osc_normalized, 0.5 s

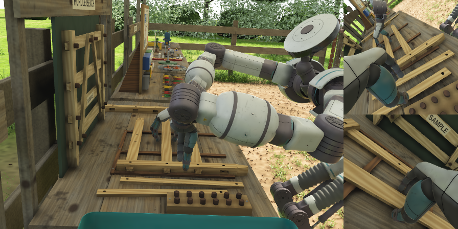R 804 75 32, 2 -3 -100, 100 1 2, 56, tips 21 19 153, 30 96 155, 6 96 154. L 747 545 136, 0 0 -100, 1 100 0, 42, tips 21 -27 153, 30 -90 154, 6 -89 154. Base. Camera 834 1540 588, -3 -96 -29, -100 2 5

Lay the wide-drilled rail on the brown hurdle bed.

[0.020, -0.473, 0.237, 0.002, 0.021, 0.317, 0.08, 0.000, 0.008, 0.000, 0.000, 0.000, 0.000, 0.000, -0.006, 0.000, 0.000, 0.000, 0.000, 0.000, 0.000, 0.000, 0.28, 0.000, 0.000, 0.000, 0.000, 0.000, 0.000, 0.000, 0.000, 0.000, 0.000, 0.000, 0.000]
